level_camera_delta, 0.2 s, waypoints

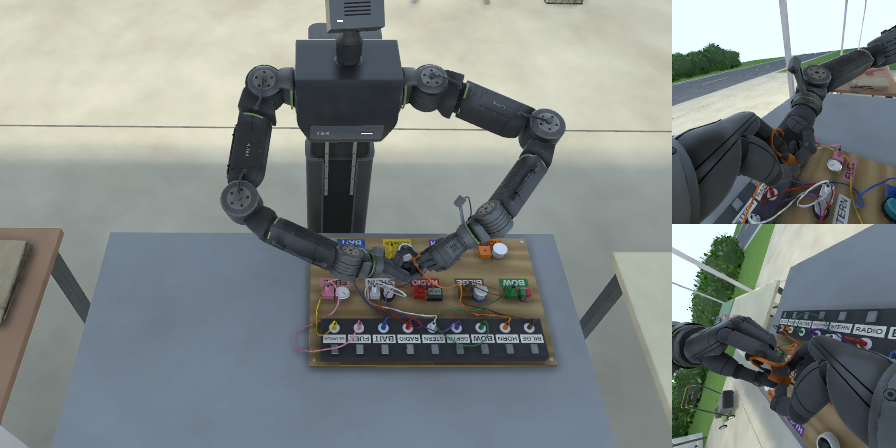R 240 1202 817, 74 3 67, 53 59 -61, 3, tips 14 27 90, 15 48 92, 5 37 56, -8 35 50, -18 34 45. L 240 1188 807, -52 82 25, 59 14 80, 7, tips 13 -25 105, 13 -53 106, 5 -37 62, -8 -34 56, -18 -33 50. Base. Camera 1436, 2 79 61, 100 -3 0

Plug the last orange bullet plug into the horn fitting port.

R500500500500500500497t500503499i500496498m500500500r500500499l500500500 L500500500500500500494t499496500i500506500m500500501r500500500l500500500 B500500500
